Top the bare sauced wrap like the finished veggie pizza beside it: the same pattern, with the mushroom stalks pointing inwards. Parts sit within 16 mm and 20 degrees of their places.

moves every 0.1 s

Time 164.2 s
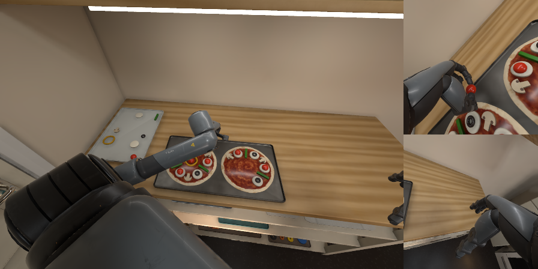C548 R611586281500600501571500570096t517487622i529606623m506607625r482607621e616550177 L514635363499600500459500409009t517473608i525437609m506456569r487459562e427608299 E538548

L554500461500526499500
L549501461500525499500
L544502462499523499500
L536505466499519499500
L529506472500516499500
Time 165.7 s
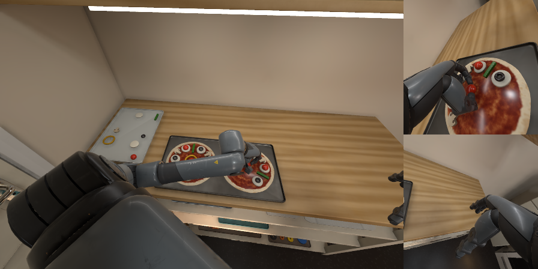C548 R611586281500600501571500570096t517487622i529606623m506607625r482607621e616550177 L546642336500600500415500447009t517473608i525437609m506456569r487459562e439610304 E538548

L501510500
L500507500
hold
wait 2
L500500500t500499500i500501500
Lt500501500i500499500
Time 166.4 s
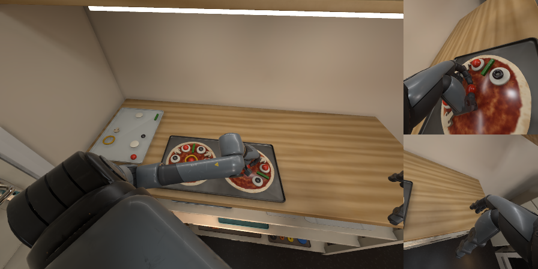C548 R611586281500600501571500570096t517487622i529606623m506607625r482607621e616550177 L546644336500600500415500447009t517473608i525437609m506456569r487459562e439611303 E538548

L500498500t500502500i500498500
L500496500t500503501i500498500
L500493500t500503500i500497500
L500490500t500507500i501492500m500500503r500501502
L500487500t500512502i501487500m500500504r500501504
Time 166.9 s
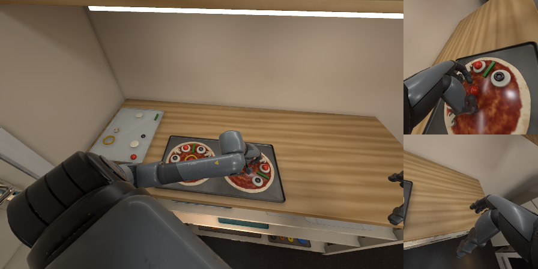C548 R611586281500600501571500570096t517487622i529606623m506607625r482607621e616550177 L546641336500600500415500447019t517479608i526431609m506457570r487459563e439610304 E538548

L500483500t500514509i501483508m500500505
L499481500t501511508i501487509r500500503
L499481500
L500484500t500503502
L500490500
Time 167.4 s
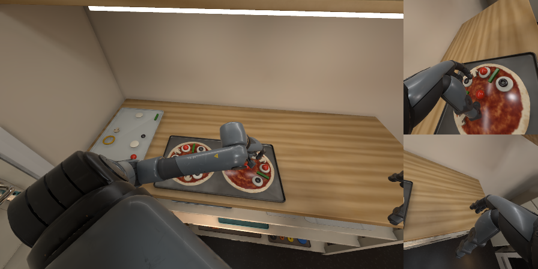C548 R611586281500600501571500570096t517487622i529606623m506607625r482607621e616550177 L546632336501600500415500447040t517492617i527415618m506456574r487460566e440609307 E538548

L500497500
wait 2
Li500499501
Lt500504503i500494504
Lt500512505i501487506
Lt500516505i501486505
Lt500515502i501489502
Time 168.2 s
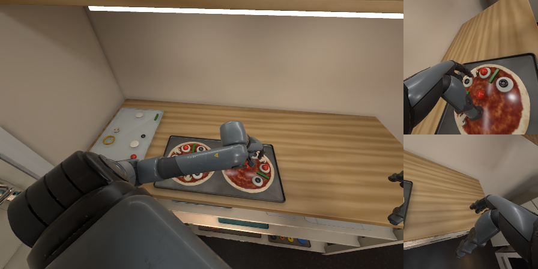C548 R611586281500600501571500570096t517487622i529606623m506607625r482607621e616550177 L546632336500600500415500447058t517503622i528402624m506456574r487460566e441609307 E538548

hold
Lt500504499i500496499
hold
hold
hold
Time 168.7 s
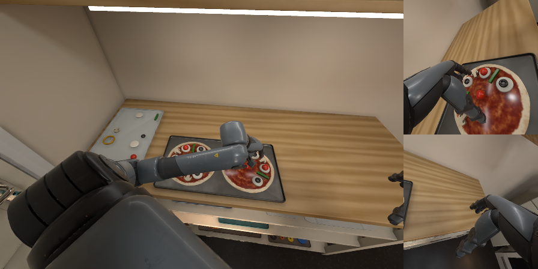C548 R611586281500600501571500570096t517487622i529606623m506607625r482607621e616550177 L546632336500600500415500447070t516512622i529395624m506456574r487460566e441609307 E538548

L497498503t500490502i499504501
L493496507500498500500t500484502i499509501
L486496512500496500500t500483501i499511501
L480498518500495500500t500488500i499512500e484494500
L472499524500494500500t500496500i499511500
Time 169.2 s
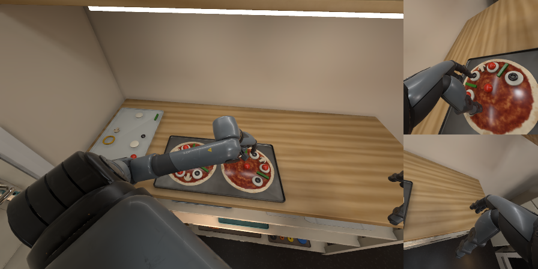C548 R611586281500600501571500570096t517487622i529606623m506607625r482607621e616550177 L539630342500600500418500442045t517494624i528409625m506456574r487460566e436608307 E538548

L465499529500492500500t500496500i500504500
L458500533500490500500t500499500i500504500
L451501536500488501500
L446500536500488501500
L444500535500488500500
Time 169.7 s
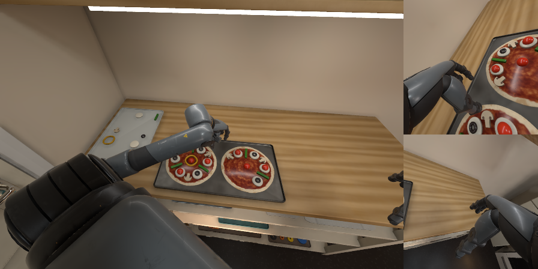C548 R611586281500600501571500570096t517487622i529606623m506607625r482607621e616550177 L513630361501600499432500427041t517493624i527414625m506456574r487460566e421603302 E538548

L442501532500488500500
L440501530501487501500
L440500526501487501500
L438500523500488501500
L437500520500488501500
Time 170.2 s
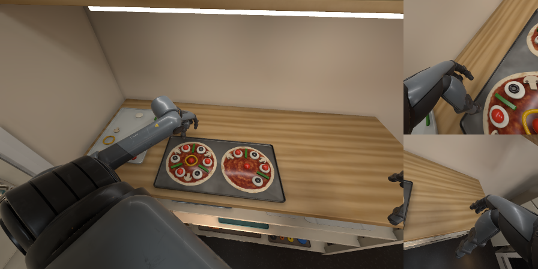C548 R611586281500600501571500570096t517487622i529606623m506607625r482607621e616550177 L480630376500600500450500413041t517493624i527415625m506456574r487460566e407597291 E538548

L436501517500487501500
L435501513500487500500
L434501510500488500500
L434500507500488501500
L434500503500487501500
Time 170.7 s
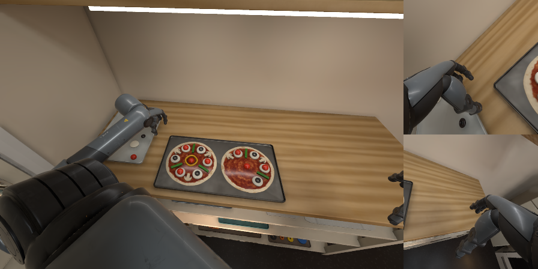C548 R611586281500600501571500570096t517487622i529606623m506607625r482607621e616550177 L444630381501600500472500404041t517493624i527415625m506456574r487460566e400593278 E538548

L434501499500488501500
L435500497500488501500
L435500494500488501500
L435501491500488501500
L439501488500488501500
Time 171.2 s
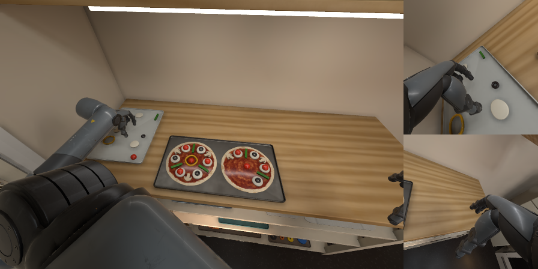C548 R611586281500600501571500570096t517487622i529606623m506607625r482607621e616550177 L409630378500600500495500400041t517493624i527415625m506456574r487460566e396590266 E538548

L444501487500489500500
L453503488500491500500
L461504489500492501500
L470505491500494501500e498496492
L479505494500496500500
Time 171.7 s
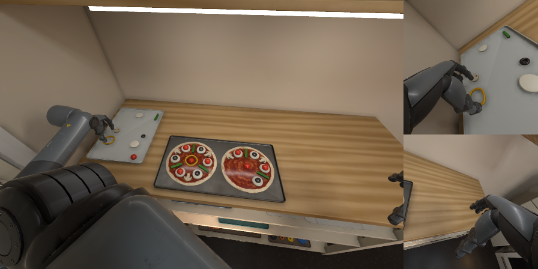C548 R611586281500600501571500570096t517487622i529606623m506607625r482607621e616550177 L386632373500600500509500400041t517493624i527415625m506456574r487460566e395588259 E538548

L489505496500497500500
L496505499
L499504500
hold
hold
hold
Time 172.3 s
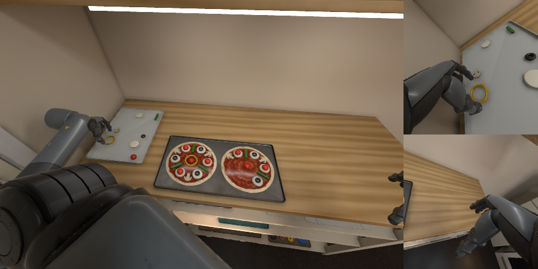C548 R611586281500600501571500570096t517487622i529606623m506607625r482607621e616550177 L384634372500600500511500401041t517493624i527415625m506456574r487460566e395588258 E538548

L500506499500499500500
L500513499
L500514500
L500511501
L500508500
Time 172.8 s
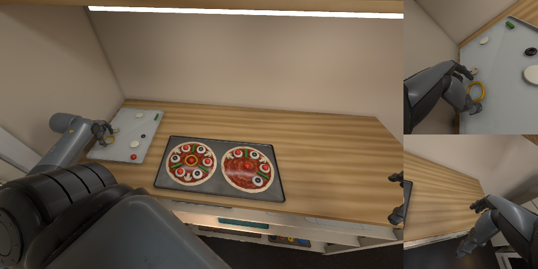C548 R611586281500600501571500570096t517487622i529606623m506607625r482607621e616550177 L384639372500600500512500401041t517493624i527415625m506456574r487460566e397590258 E538548

L500506500
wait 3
Lt500499500i500503500
Lt500497500i499505500
hold
Lt500497500i499505500
Lt500497500i499505500
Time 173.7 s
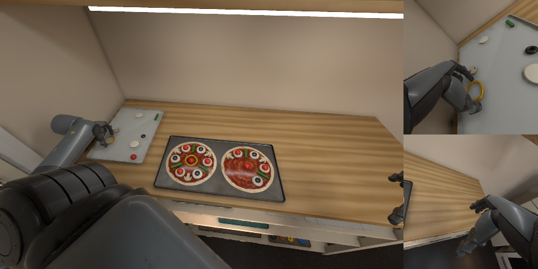C548 R611586281500600501571500570096t517487622i529606623m506607625r482607621e616550177 L384640372500600501512501401036t517490623i527418625m506456574r487460566e397591258 E538548

Lt500497500
Lt500497500i499505500
Lt500497500i499505500
Lt500496500
Lt500499500i500502500
Lt501495500i500506499m500500498r500500498
Lm500500497r500500497
Lt501494500i500507500
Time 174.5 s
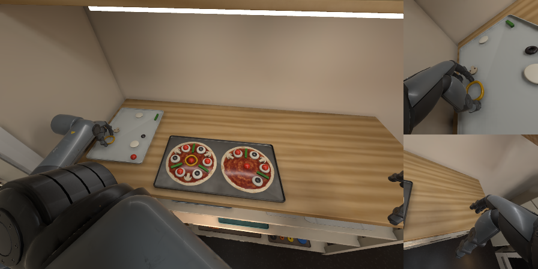C548 R611586281500600501571500570096t517487622i529606623m506607625r482607621e616550177 L384640372500600501512501401032t517488624i526422625m506456572r487460564e397591258 E538548

Lm500500497r500500497
Lm500500497r500500497
Lt500494499m500500497
Lt500493500i499507499m500500497r500499497
hold
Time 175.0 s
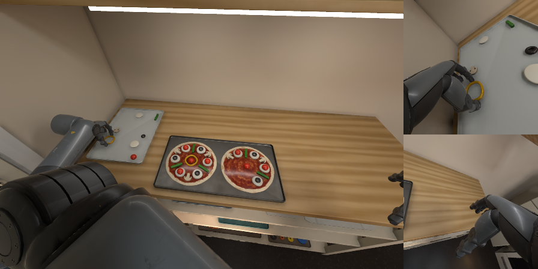C548 R611586281500600501571500570096t517487622i529606623m506607625r482607621e616550177 L384640372500600501512501401031t516487624i526422625m506456568r487459560e397591258 E538548

hold
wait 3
L500499499
L500495499
L499491500
L501489500
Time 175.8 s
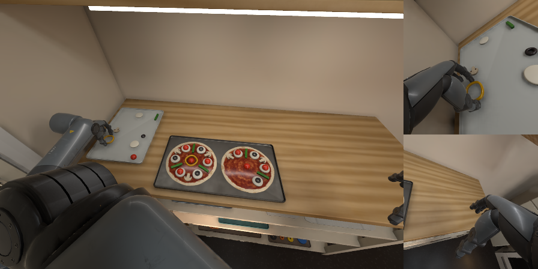C548 R611586281500600501571500570096t517487622i529606623m506607625r482607621e616550177 L384638372500600500512500401031t516487624i526423625m506456567r487459559e396590258 E538548

L507487502500501501500
L515485505500503500500
L525486508499504500500
L535489511500506500500
L546493512500507500500
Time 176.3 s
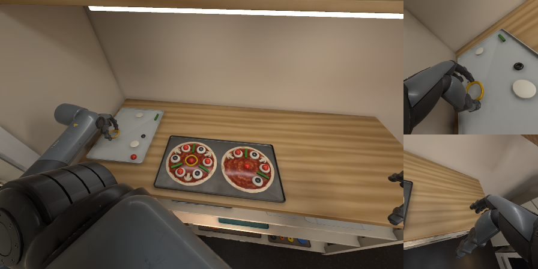C548 R611586281500600501571500570096t517487622i529606623m506607625r482607621e616550177 L395631375500600500506500400031t516487624i526423625m506456567r487459559e396589261 E538548

L554495513500508500500
L559497512500509500500
L562499510500509499500
L564500507500509499500
L564500505500510500500t502494499m500499499r500499499e506505521
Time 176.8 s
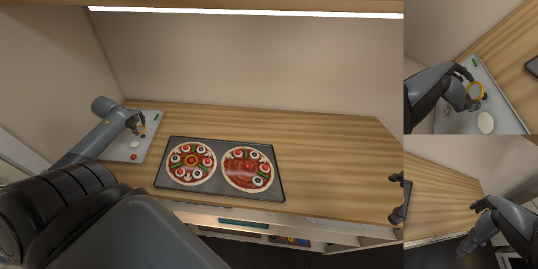C548 R611586281500600501571500570096t517487622i529606623m506607625r482607621e616550177 L427630381500600500490500401031t516487624i526423625m506456567r487459559e398593271 E538548

L564499502500510500500e506504522
L564499499500509499500
L564500495500509499500
L563500492500510499500
L563499489501510499500
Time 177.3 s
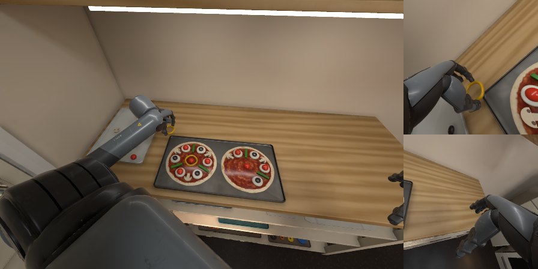C548 R611586281500600501571500570096t517487622i529606623m506607625r482607621e616550177 L462630379500600500472500404031t517487623i526423625m506455566r487458558e404597283 E538548

L563499486500509499500
L562500483500509499500
L561500480500510500500
L560499477500510500500
L559499474500509499500
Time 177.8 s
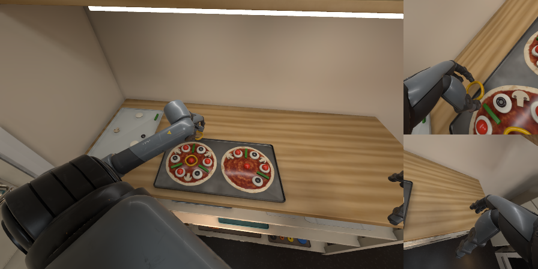C548 R611586281500600501571500570096t517487622i529606623m506607625r482607621e616550177 L496630369499600500455500411031t517487623i526423625m506455566r487458558e414602295 E538548

L557499471500509499500
L555499468500510499500
L554499466500510499500
L552500464500509499500
L548501465500509500500e529508511
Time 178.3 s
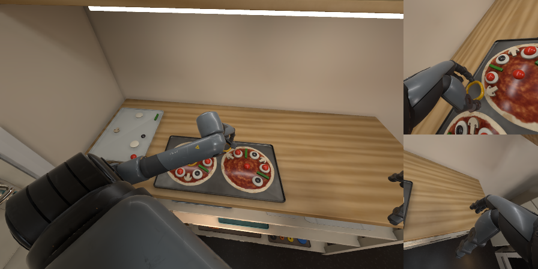C548 R611586281500600501571500570096t517487622i529606623m506607625r482607621e616550177 L526630352500600501441501420031t517487623i526423625m506455566r487458558e430608302 E538548

L542502467500508500500e527506509
L534504471499507499500
L528506475499506499500
L521507481500505499500
L514507487500503500500
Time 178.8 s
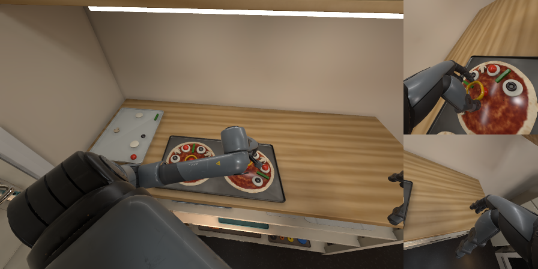C548 R611586281500600501571500570096t517487622i529606623m506607625r482607621e616550177 L544633337501600501431501428031t517487623i526423625m506455566r487458558e442611304 E538548

L507507493500502500500
L502506497t500494500
hold
hold
L500500501
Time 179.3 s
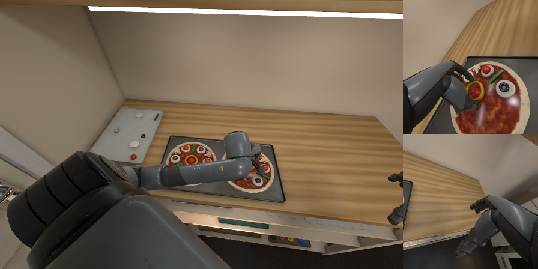C548 R611586281500600501571500570096t517487622i529606623m506607625r482607621e616550177 L546635335500600501430501429032t516487624i526423625m506455566r487458558e443612303 E538548

hold
L500501500
L500506500
L501512501
L501512501
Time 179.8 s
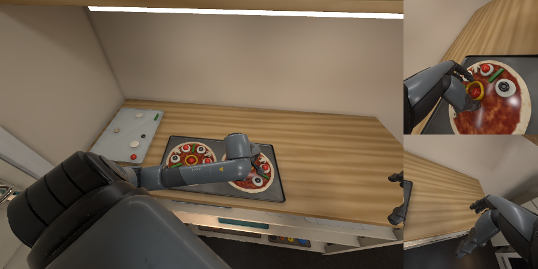C548 R611586281500600501571500570096t517487622i529606623m506607625r482607621e616550177 L546638336500600501430501429032t516487624i526423625m506455566r487458558e443612303 E538548

L500509500
L500505499
hold
hold
hold
Lt501497500i500503500
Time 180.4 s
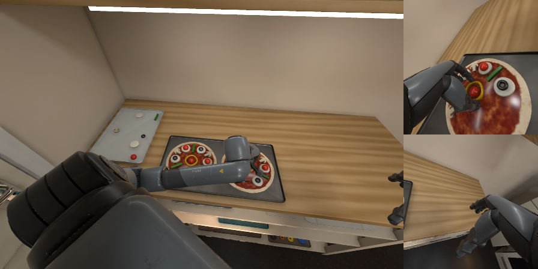C548 R611586281500600501571500570096t517487622i529606623m506607625r482607621e616550177 L546640335500600500430501429031t516487624i526423625m506455566r487458558e442613302 E538548

L500500500t500499500i500500501
L500499500t500501500i500499500
L500498500t500502500i500499500
L500496500t500503500i500498499
L500493500t500503500i500497500
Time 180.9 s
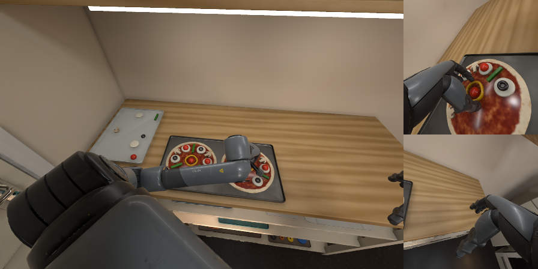C548 R611586281500600501571500570096t517487622i529606623m506607625r482607621e616550177 L546639335500600500430501429035t516489624i527420625m506455566r487458558e442612302 E538548

L499490500t500504500i500496500
L499488500t500502500m500501504r500501503
L500487500t501501500m500500505r500501505
L500487500m500500506r500502506
L500492501m500500505r500501505
